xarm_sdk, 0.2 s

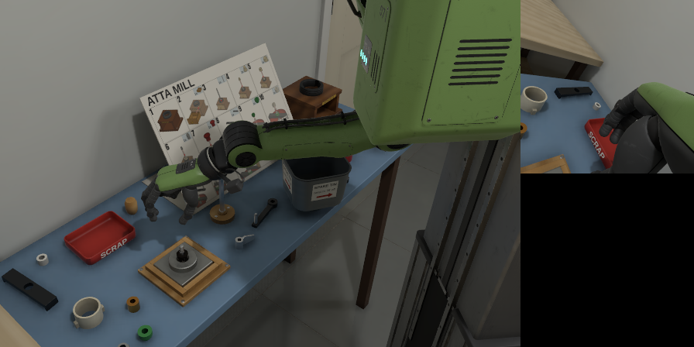R 415 -231 145, 23 -2 -97, 97 -11 24, 42, tips 15 18 125, 23 75 126, 6 75 125, -10 40 66. Base. Camera 328 572 861, -9 -79 -61, -99 10 2
arm.set_servo_cartesian([415.3, -231.3, 144.9, 166.4, -0.4, 83.7])
arm.set_gripper_position(369)
arm.move_thumb(15.2, 18.2, 124.8)
arm.move_index(23.4, 74.9, 125.6)
arm.move_middle(6.3, 74.7, 125.2)
arm.move_ring(-9.9, 40.2, 66.2)
base.move(0.0, 0.0, 0.0)

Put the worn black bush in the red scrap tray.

arm.set_servo_cartesian([402.2, -228.4, 120.5, 174.5, -0.3, 81.2])
arm.set_gripper_position(370)
arm.move_thumb(15.3, 17.5, 124.6)
arm.move_index(23.6, 74.4, 125.5)
arm.move_middle(6.3, 74.9, 125.2)
arm.move_ring(-9.9, 40.2, 65.8)
